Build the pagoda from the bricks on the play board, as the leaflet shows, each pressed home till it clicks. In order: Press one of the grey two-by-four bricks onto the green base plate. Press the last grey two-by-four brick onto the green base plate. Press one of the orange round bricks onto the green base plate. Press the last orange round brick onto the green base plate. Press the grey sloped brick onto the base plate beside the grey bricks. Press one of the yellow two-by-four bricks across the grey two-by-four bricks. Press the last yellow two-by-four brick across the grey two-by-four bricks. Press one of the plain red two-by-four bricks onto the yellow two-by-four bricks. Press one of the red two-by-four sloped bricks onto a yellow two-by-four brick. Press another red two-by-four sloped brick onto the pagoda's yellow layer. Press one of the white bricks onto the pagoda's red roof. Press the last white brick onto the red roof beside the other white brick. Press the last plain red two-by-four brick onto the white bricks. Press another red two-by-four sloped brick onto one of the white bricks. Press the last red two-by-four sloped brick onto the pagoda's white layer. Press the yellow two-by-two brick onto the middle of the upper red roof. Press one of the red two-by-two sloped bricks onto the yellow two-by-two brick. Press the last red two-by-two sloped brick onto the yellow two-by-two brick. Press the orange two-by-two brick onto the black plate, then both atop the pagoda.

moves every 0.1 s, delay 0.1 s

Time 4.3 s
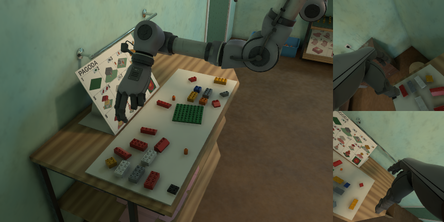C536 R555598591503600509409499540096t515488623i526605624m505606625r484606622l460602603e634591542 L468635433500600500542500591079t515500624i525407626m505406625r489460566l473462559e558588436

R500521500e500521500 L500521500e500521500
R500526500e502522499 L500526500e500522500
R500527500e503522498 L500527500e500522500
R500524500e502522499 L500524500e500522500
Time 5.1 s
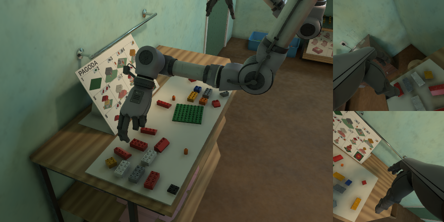C536 R555617591503600509409499540096t515488623i526605624m505606625r484606622l460602603e635609542 L468654433500600500542500591079t515500624i525407626m505406625r489460566l473462559e558606436

R500521500e500521500 L500520500e500521500
R500521500e500521500 L500521500e500521500
R500520500e500521500 L500520500e500521500
R500521500e500521500 L500521500e500521500
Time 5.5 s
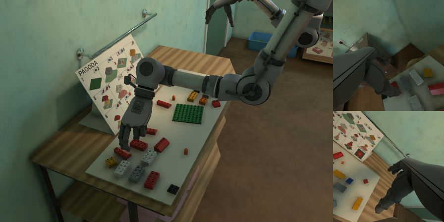C536 R555626591503600509409499540096t515488623i526605624m505606625r484606622l460602603e635618542 L468664433500600500542500591079t515500624i525407626m505406625r489460566l473462559e558615436

R500520500e499521500 L500519500e500521500
R500522500e500522500 L500522500e500522500
R500521500e500522500 L500521500e500522500
R500522500e500522500 L500522500e500522500
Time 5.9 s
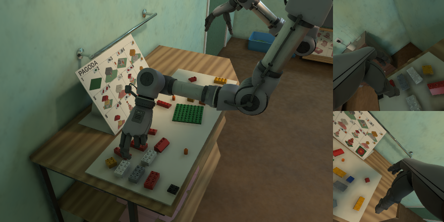C536 R555635591503600509409499540096t515488623i526605624m505606625r484606622l460602603e635627542 L468672433500600500542500591079t515500624i525407626m505406625r489460566l473462559e558624436

R500520500e500521500 L500521500e500522500
R500522500e500522500 L500523500e500522500
R500520500e500521500 L501520500e500521500
R500520500e499521500 L500519500e500521500
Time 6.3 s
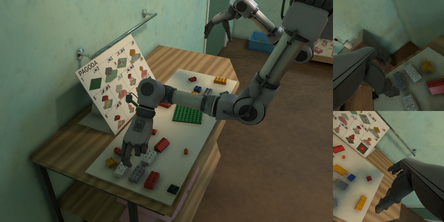C536 R555644591503600509409499540096t515488623i526605624m505606625r484606622l460602603e635636542 L468681433500600500542500591079t515500624i525407626m505406625r489460566l473462559e558633436

R500515500e497521502 L500515500e500521499
R500510500e497516502 L500510500e500516499
L500505500
R500501500
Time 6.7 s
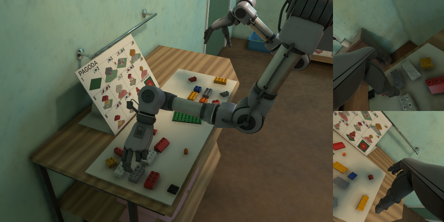C536 R555649591503600509409499540096t515488623i526605624m505606625r484606622l460602603e634645542 L468687433500600500542500591079t515500624i525407626m505406625r489460566l473462559e558641436

hold
hold
hold
L501519497t500498500m500501500
